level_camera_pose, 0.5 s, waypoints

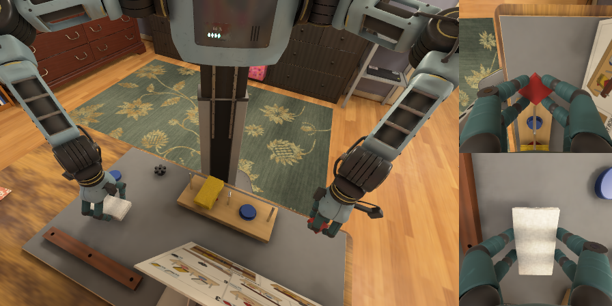R -309 589 322, 0 100 0, 26 0 96, 51, tips 19 -33 131, 19 34 131, -19 34 131, -19 -34 131. L 277 512 255, 0 100 -1, -40 0 -92, 16, tips 19 16 131, 19 -16 130, -19 -16 130, -19 17 131. Base. Camera 651, 6 72 69, 100 -8 0
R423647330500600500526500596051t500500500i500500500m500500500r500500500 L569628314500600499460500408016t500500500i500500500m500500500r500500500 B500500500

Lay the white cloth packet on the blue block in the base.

R451637331500600500487500599036t500508499i500487498m500488498r500512498 L569628314500600499460500408001t499493497i501511496m501511496r501489496
